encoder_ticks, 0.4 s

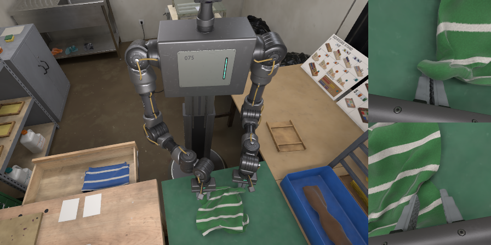R joints 15 0 -42 88 -14 -88 55, 455 -18 879, 24 0 -97, 1 -100 0, 37. L joints -4 2 -13 102 -5 -89 7, 406 182 854, 15 -3 -99, -18 -98 0, 3. Torso joints 944. Base. Camera 784 -81 1864, -63 -1 -77, 2 100 -4
2213,2046,1568,3046,1889,1046,2679,37,2001,2067,1899,3208,1996,1038,2132,3,944,0,0,2048

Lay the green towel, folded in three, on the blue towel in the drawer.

2157,2061,1588,3116,1867,1020,2645,46,2001,2065,1900,3206,1995,1041,2131,6,944,0,0,2048
